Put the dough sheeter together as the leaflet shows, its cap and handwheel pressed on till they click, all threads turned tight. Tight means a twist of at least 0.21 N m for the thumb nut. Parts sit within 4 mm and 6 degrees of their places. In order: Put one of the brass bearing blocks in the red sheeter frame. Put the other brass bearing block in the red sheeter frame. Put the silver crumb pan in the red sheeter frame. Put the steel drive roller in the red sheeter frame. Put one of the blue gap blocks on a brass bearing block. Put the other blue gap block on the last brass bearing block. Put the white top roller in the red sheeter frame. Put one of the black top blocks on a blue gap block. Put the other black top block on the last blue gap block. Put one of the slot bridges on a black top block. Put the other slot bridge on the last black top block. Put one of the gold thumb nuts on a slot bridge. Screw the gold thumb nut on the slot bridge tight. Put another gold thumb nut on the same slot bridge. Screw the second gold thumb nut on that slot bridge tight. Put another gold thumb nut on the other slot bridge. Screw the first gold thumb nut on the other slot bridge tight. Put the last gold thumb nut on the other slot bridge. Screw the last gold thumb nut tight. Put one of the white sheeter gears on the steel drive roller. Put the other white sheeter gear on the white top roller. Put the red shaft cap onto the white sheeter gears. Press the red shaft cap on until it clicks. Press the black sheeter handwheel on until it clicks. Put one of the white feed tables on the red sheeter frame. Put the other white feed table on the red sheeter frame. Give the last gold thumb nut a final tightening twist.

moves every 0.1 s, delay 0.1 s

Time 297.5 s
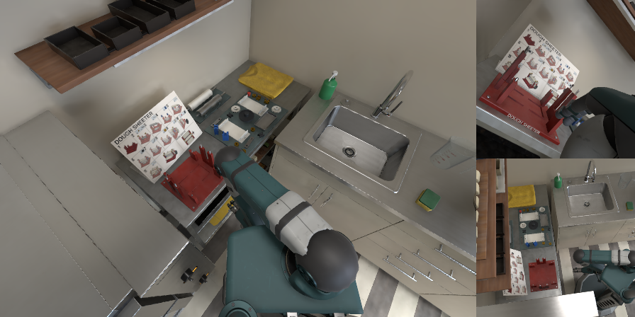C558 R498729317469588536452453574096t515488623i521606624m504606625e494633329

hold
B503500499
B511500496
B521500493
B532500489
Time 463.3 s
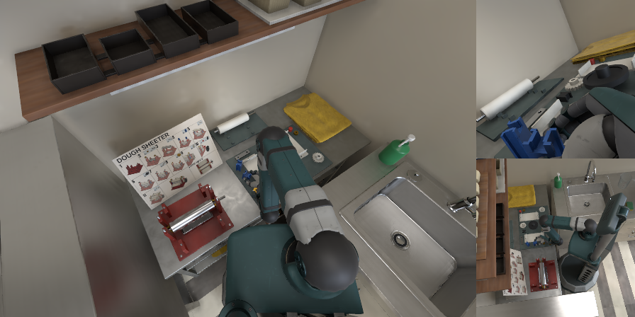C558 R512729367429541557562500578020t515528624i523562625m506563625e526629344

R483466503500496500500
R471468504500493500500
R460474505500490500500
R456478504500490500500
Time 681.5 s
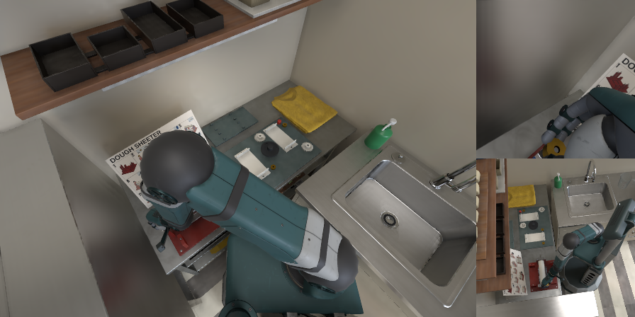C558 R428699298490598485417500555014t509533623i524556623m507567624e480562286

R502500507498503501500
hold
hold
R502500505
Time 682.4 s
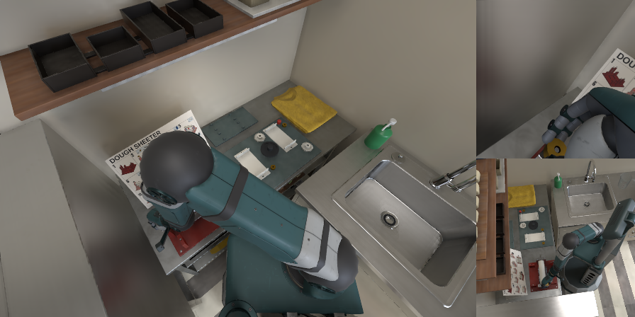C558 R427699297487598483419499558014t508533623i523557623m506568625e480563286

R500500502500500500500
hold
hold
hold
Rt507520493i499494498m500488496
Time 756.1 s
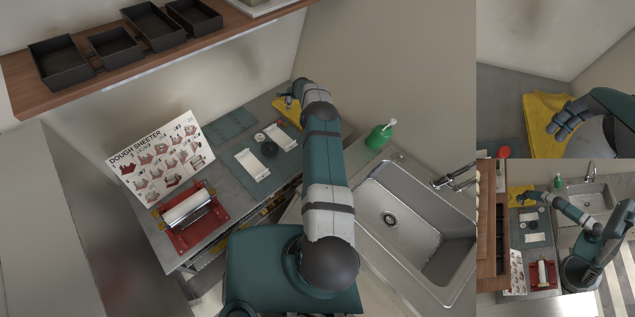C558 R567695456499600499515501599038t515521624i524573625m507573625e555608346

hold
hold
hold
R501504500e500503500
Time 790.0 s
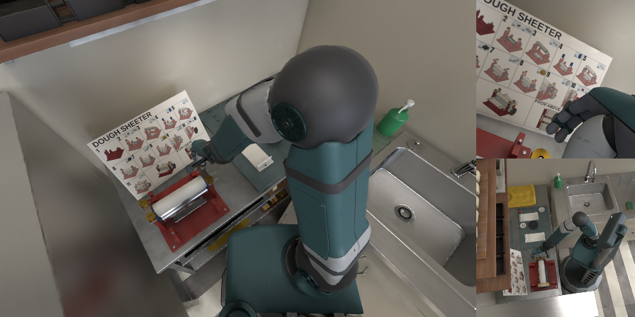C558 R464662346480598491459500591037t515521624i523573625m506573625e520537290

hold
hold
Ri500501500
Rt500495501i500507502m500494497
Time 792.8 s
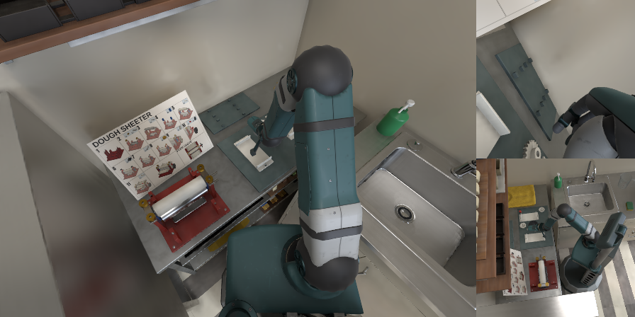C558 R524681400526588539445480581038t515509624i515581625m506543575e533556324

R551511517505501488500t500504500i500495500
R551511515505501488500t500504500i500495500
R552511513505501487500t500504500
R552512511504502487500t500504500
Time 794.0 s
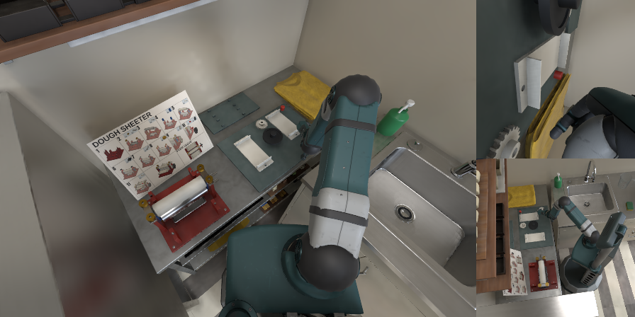C558 R590695413570554546445500584022t515521625i515572625m506544574e562579337

Rm500499500
R500500499500500500500
hold
R500501500
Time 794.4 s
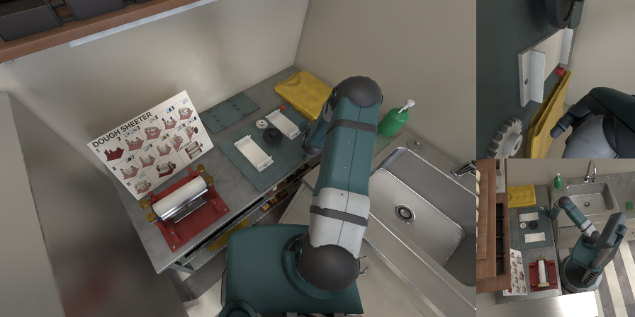C558 R591695413571553546445500584023t515521624i515573625m506543575e564580338

R503508503
R507518506500501500500
R510523508
R509522508500501500500
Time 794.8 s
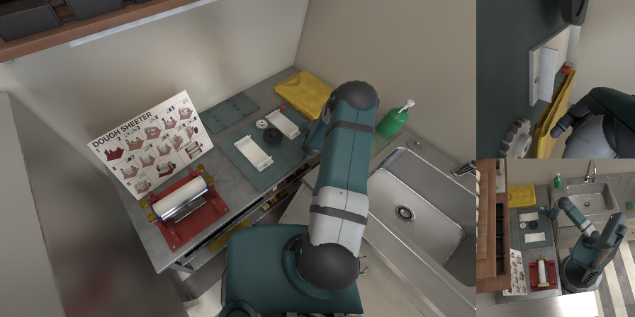C558 R593700415571553546446500584023t515521624i515573625m506543574e565584339

R507517505500501500500
R505512503
R502506502
R500502501
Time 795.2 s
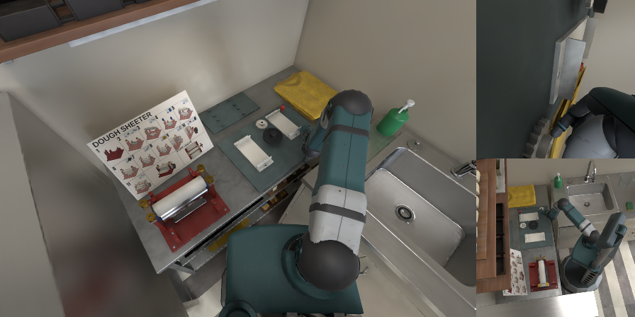C558 R596707417572553545447500585023t515521624i515573625m506543574e567592341

hold
Rt500505500i500496500
hold
Rt500505500i500496500
Rt500504500i500496500
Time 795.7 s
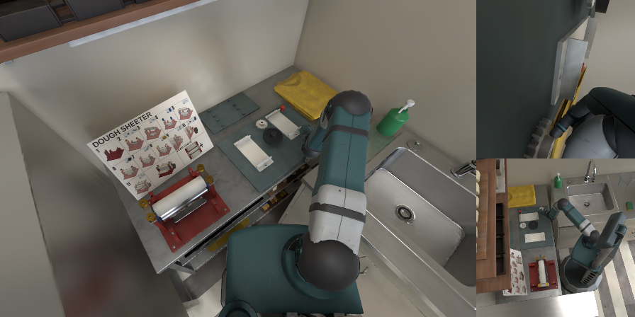C558 R596707417572553545447500585018t515524624i516570625m506543574e567593341

Rt500504500i500496500
Rt500504500i500495500
Rt500504500i500495500
Rt500502499i500497499
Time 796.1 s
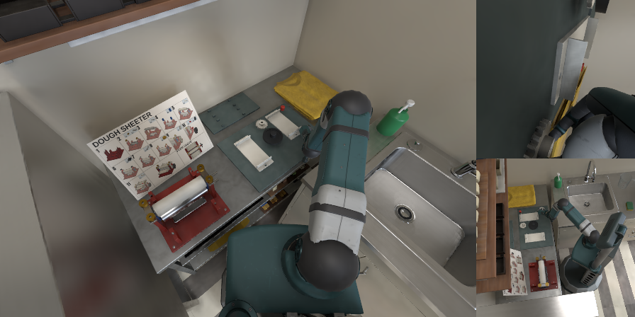C558 R596707417572553545447500585012t515528625i516567626m506543574e567593341

Rt500506498i500494498m500500498
Rt501510497i501490497m500500497
Rm500500497
Rt500510498m500500497
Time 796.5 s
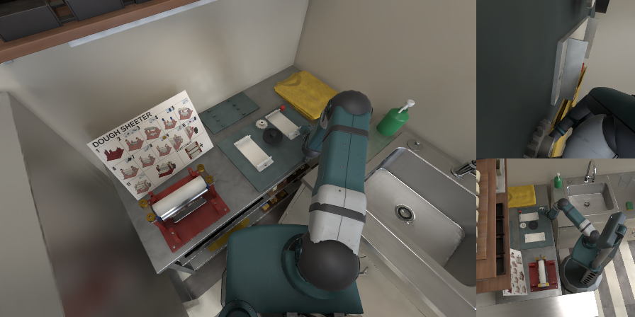C558 R596707417572553545447500585011t515529624i515565625m506543573e567593341

Rm500500497
Rm500500497
hold
R500498500t501510497m500500497
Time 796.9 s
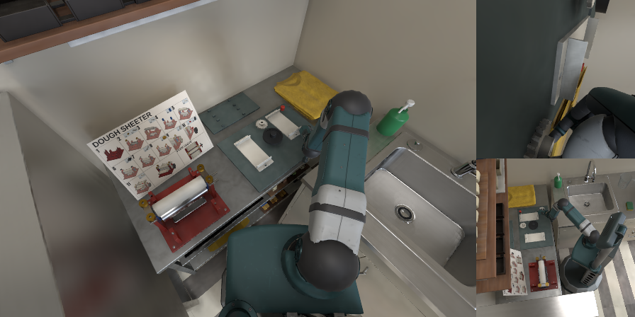C558 R596707417572553545447500585010t515529624i515565625m506543568e567593341

R500491500
R500480499m500500497
R500463499
R495453499499500502500m500501498
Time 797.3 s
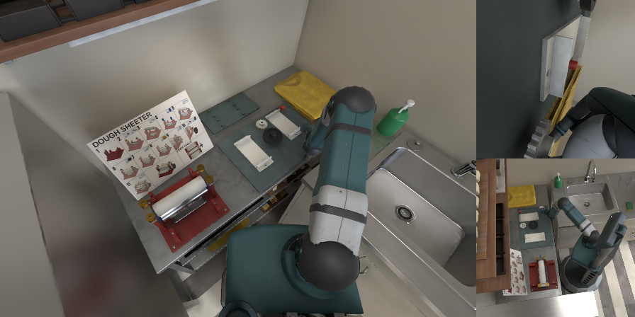C558 R596701417572553545447500585010t515529624i515565625m506543565e566589340

R478458496494499506500
R462470494490498510500
R452483493488498513500m500501499
R449492492486499513500
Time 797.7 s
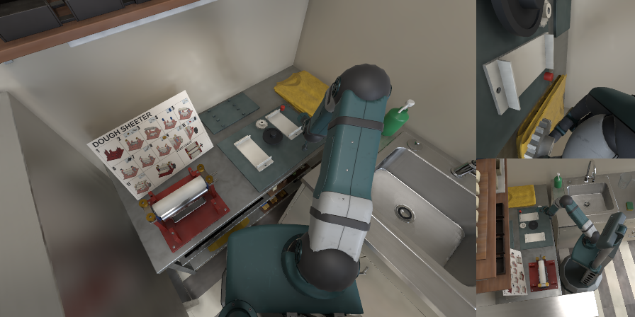C558 R584685415565564541445503584011t515529624i515565625m506544564e561570333

R447496491485499513500
R446498491484499512500
R446499490483499511500
R447499488483500510500
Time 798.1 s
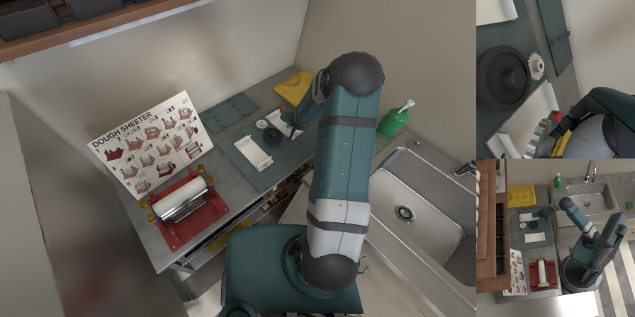C558 R561684410551582525443511581011t515529624i515565625m506545563e550562329

R447499486482501509500
R447499483482501507500
R447499481482502506500
R448500479481503505500
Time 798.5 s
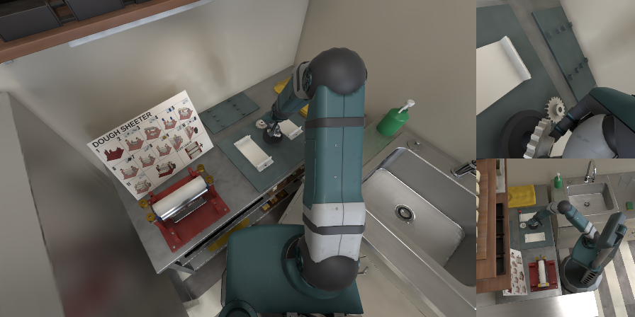C558 R539684402541591501442525577011t515529624i515565625m506545563e541559327

R450501477481503503500
R451501474481503501500
R452501471480504500500
R454501470480504498500
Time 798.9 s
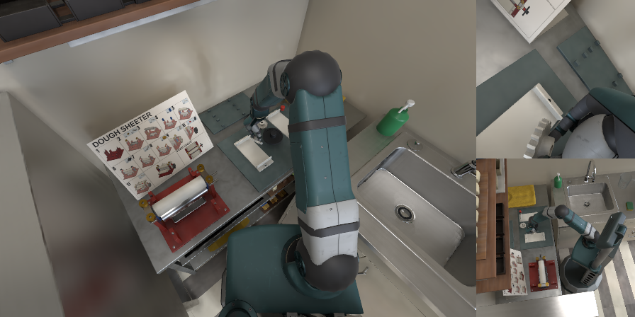C558 R518684390537589473444544570011t515529624i515565625m506545563e531560327

R456502468480504496500
R458503466480505494500
R461503463481505492500
R463504461482504490500
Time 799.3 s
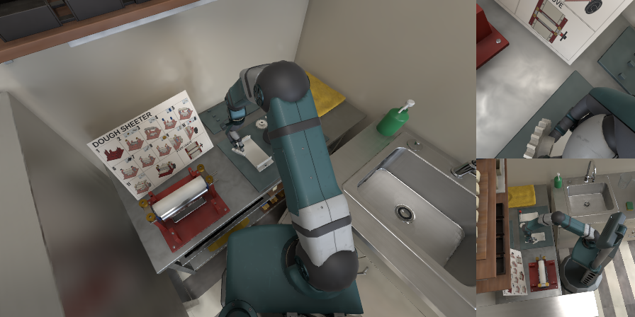C558 R499684375540574446452567557011t515529624i515565625m506545563e520565328

R465506461483504489500
R469513465485503488500
R478528474489502490500
R488535485493501494500
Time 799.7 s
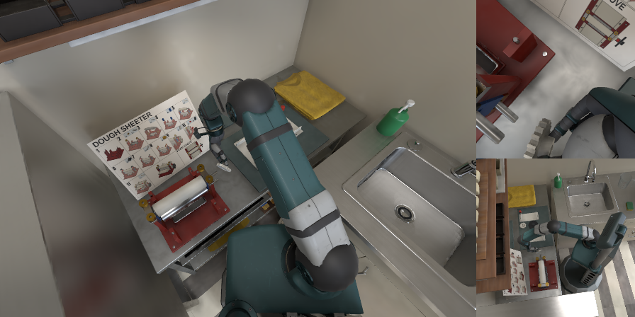C558 R484688358548552429468585541011t515529624i515565625m506545563e506575328

R496523494
hold
hold
hold
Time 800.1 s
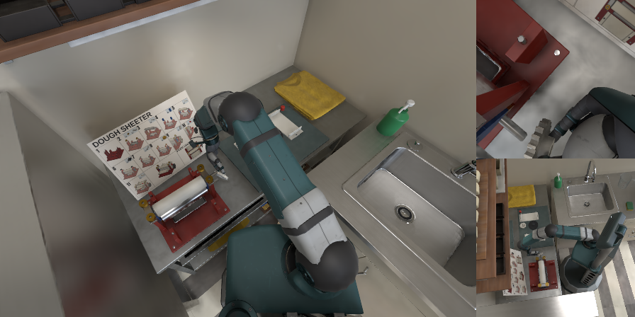C558 R482696355549547427471588537011t515529624i515565625m506545563e501584330

R501500500500500500500
hold
R497500497
R493501493500499499500
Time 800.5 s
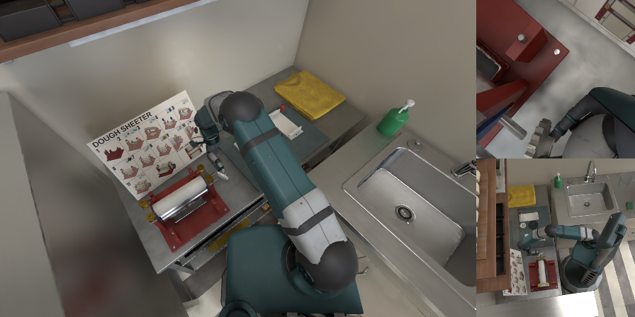C558 R482696355549547427471588537011t515529624i515565625m506545563e501584330

R492501492
R495500494
R498500497
R500501499
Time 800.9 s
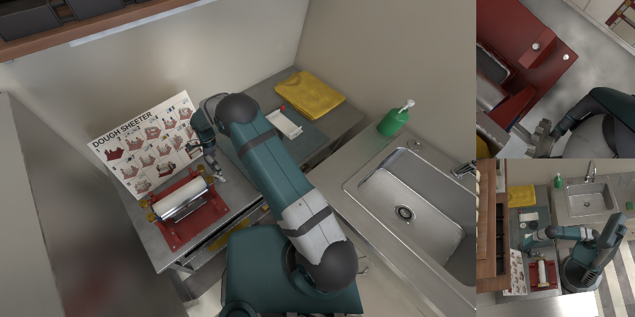C558 R479696352551546427472589537011t515529624i515565625m506545563e499584329

R501501499
R502501499
R502501498
hold
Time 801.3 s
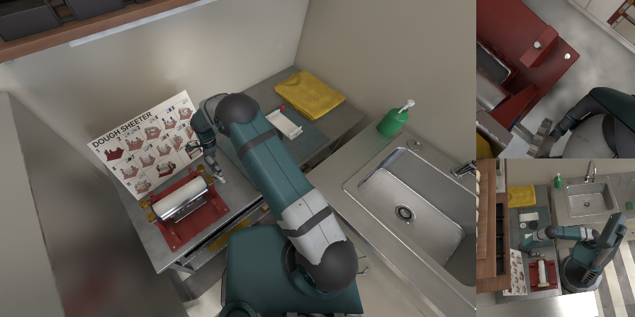C558 R480696351551546427472589537011t515529624i515565625m506545563e499584329

R501501498
R501501497
R501501497
R501501497500499500500
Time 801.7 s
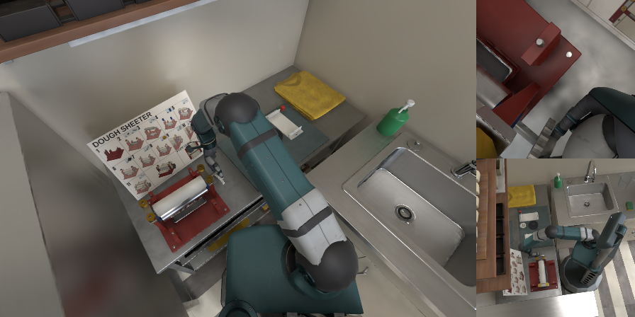C558 R480697351551547427472588537011t515529624i515565625m506545563e499583328

R500501497
R498500497
R497500497
R496500497t500509498i502490497
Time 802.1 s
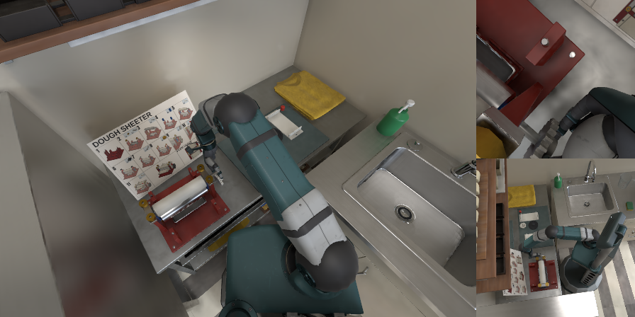C558 R480697350551547428472588537011t515529624i515565625m506545563e499583328

R497500497
hold
hold
R497500497500499500500
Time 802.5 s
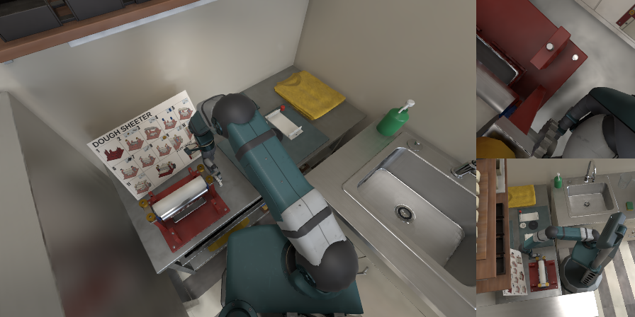C558 R479697349552547428472588537011t515529624i516565625m506545563e498583327

R494500495
R493500494501499500500
R493500494501499500500
R493500494
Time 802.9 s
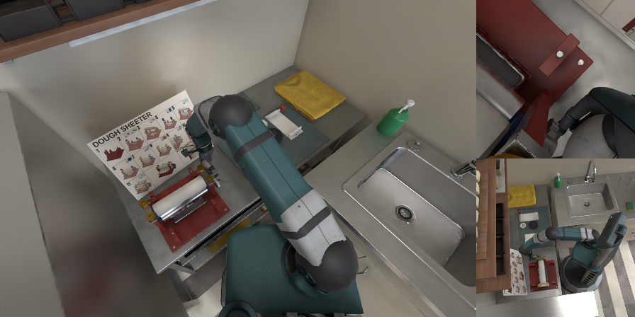C558 R476697347553547429472588538011t515529624i516565625m506545563e497583326

R493500494500499499500
hold
R499500499
hold
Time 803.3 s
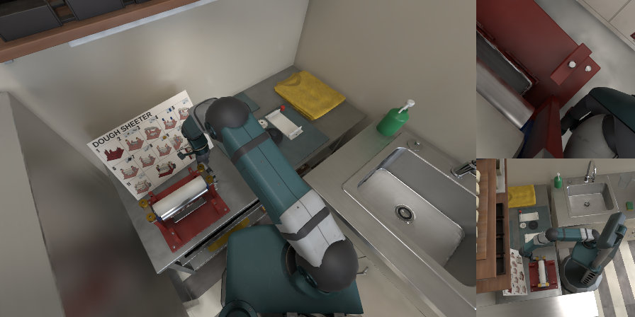C558 R474697345554547430472588537011t514529624i516565625m506545563e495583325

hold
Rt501508498i500493498
Rt500503500i500498500
Rt500499500i500501500
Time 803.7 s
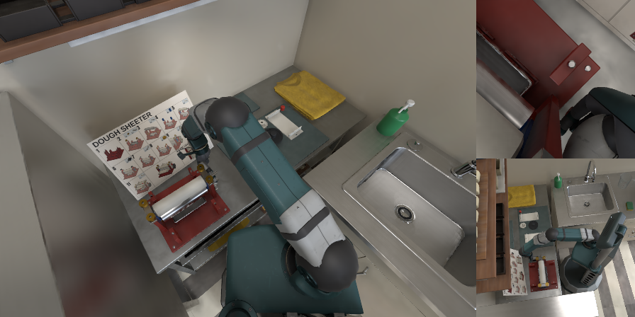C558 R474697345554547430472588537011t514529624i516565625m506545563e495583325

Rt500497500i501503500
Rt500495500i500505500
Rt501493500i500506500m500499505
Rm500500506
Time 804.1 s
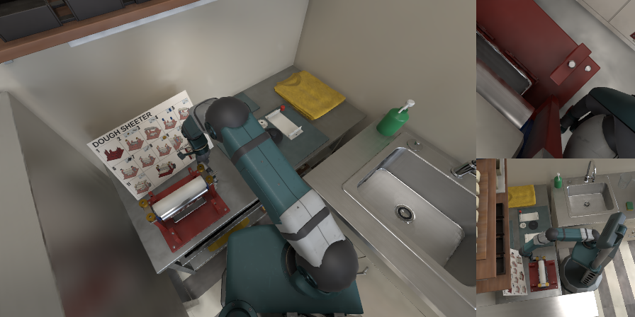C558 R474697345554547430472588537018t514525624i516570625m506545563e495583325

Ri500502500m500500506
Rt500499500i499500500m500500506
R504500503500501500500m500499505
R508500506500503500500
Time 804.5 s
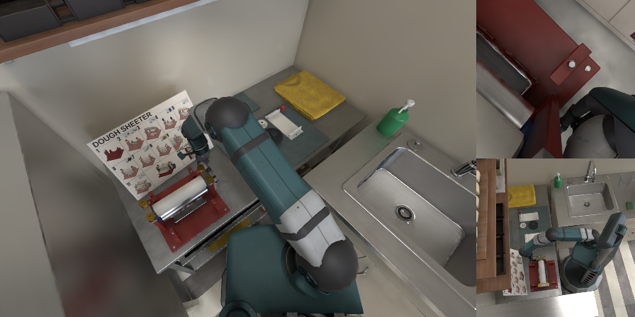C558 R474697345554547430472588537023t515521624i515573625m506544572e495583325

R515500512500505500500
R519500514500506500500m500500501
R514500510500504500500
hold
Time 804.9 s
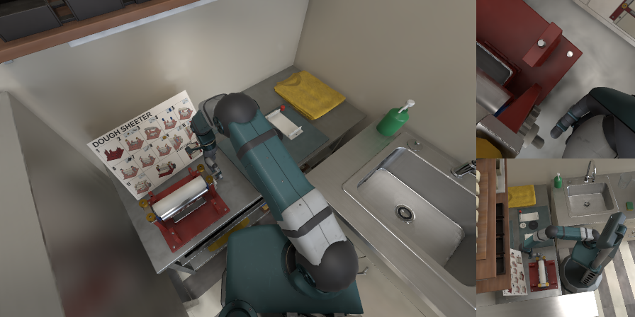C558 R480697350548547426475589539023t515520624i515573625m506543574e499583328

hold
hold
hold
hold
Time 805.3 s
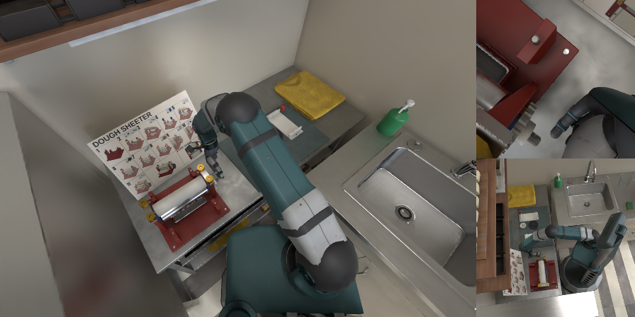C558 R481697350548547426475588539023t515520624i515573625m506543574e500583329

R506497520508496509500
R512495541517491517500
R517494549521488518500
R518495548522487516500
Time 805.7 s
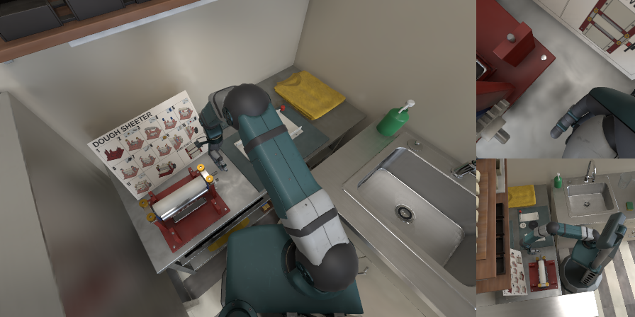C558 R484697362545565439458576550023t515520624i515573625m506543574e504578329

R518496546524486513500
R520496545525487511500
R524496544525487508500
R526497543526488505500
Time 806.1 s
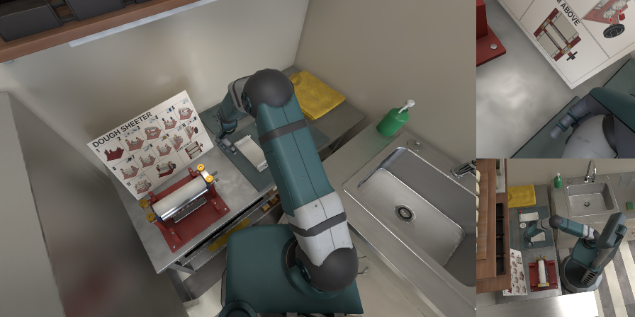C558 R492696384540588475435547561023t515521624i515573625m506543574e514570329

R528498542526489503500
R530499540526490500500
R533500539527491498500
R535500538527492496500
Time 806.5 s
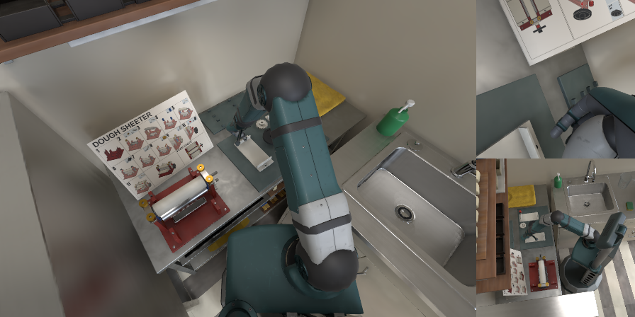C558 R504695403538591516424521562023t515521624i515573625m506544574e522568330

R536501537526493494500
R537502536526494492500
R537502535526495491500
R535502532524497490500
